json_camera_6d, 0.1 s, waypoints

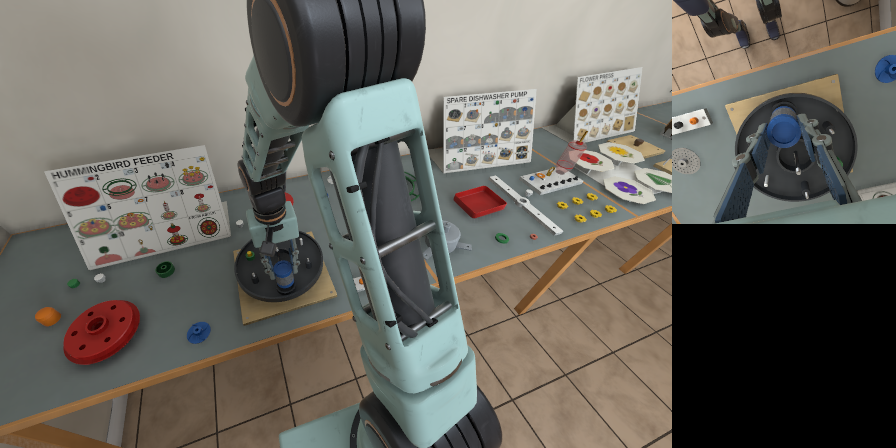R -132 108 715, 0 71 71, -94 23 -23, 42. Base. Camera 727, 0 -70 -71
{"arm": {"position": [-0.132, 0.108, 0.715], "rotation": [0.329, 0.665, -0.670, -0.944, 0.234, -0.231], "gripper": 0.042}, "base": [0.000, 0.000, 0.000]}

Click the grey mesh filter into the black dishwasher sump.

{"arm": {"position": [-0.132, 0.110, 0.718], "rotation": [0.325, 0.667, -0.671, -0.946, 0.225, -0.234], "gripper": 0.033}, "base": [0.000, 0.000, 0.000]}
